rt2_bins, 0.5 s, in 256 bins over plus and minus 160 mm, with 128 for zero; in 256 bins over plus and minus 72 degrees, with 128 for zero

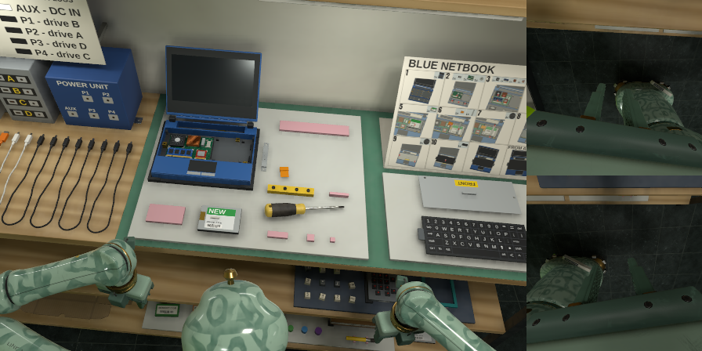R 419 -343 711, -1 4 -100, 23 -97 -4, 44. L 422 271 778, 1 -1 -100, -18 -98 1, 29. Base. Camera 28 -35 1842, 60 3 -80, 9 -100 3

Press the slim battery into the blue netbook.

0 109 130 45 134 132 146 154 128 128 128 128 128 128 188 128 128 128
